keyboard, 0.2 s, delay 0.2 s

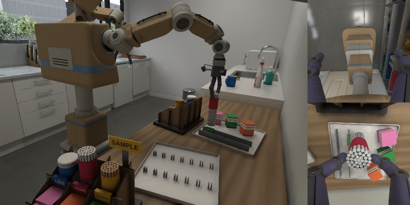R 322 263 926, 0 100 0, 64 0 77, 39, tips 0 -28 146, 0 28 147. L -219 157 1351, 0 100 0, 85 0 -53, 126, tips 0 75 146, 0 -74 147. Base. Camera 1309, 1 32 95, 100 -3 0

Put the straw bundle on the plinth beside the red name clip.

R> a2 r21 w1 x15
